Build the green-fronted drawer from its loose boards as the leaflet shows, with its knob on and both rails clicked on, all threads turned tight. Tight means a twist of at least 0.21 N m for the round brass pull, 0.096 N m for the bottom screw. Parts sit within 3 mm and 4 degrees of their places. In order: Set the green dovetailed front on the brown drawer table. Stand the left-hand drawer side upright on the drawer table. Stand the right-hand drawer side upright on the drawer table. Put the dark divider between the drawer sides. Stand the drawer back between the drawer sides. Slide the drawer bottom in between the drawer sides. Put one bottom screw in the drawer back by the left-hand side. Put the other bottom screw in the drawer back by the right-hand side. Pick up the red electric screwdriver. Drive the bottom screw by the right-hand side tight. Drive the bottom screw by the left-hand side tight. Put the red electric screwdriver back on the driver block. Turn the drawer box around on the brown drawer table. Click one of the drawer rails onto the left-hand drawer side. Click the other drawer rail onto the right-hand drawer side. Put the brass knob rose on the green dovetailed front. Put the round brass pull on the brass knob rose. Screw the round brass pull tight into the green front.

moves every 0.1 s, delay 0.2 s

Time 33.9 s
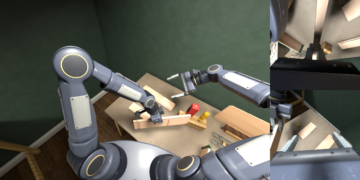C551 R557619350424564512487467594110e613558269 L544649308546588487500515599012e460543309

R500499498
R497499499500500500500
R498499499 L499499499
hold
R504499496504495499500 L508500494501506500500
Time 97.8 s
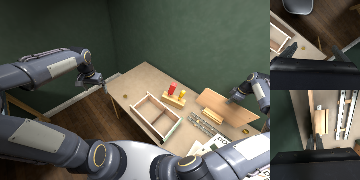C551 R665652344500600500426500433006e629589275 L445616342500600500401500517110e427534269

R495465501500501499500e495489502 L466473507493483487500
R486456503502504499500 L471474507493481486500
R477450506503506500500 L480479505493481486460
R470446508504508500500 L488482503494481486460
R467446510505509500500 L494485503494481486464
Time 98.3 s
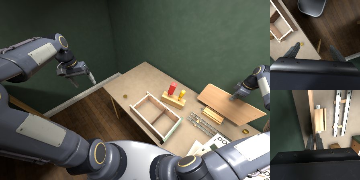C551 R663639345501600501424501435006e627583274 L431604346521598493403520490086e426535272

R465448509505510500500 L500487502493481486500
R463448509505510501500e486478499 L505489502493481486500
R461450509505511502500 L508490502493481486500
R459453509505512502500 L511491501494481486500
R455456509505513503500 L513492501494481486500
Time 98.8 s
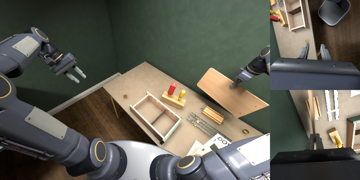C551 R646611350501600509414506449006e620568272 L429597348547588494420540454036e425536277

R452459509505513504500 L516494500493481486500
R450462508506515505500 L521496501493481485500
R449464507505516505500e486485499 L525498500494481486500
R447467506505517506500e487487501 L530501498494481486500
R444470505505517508500 L538504497494481486500
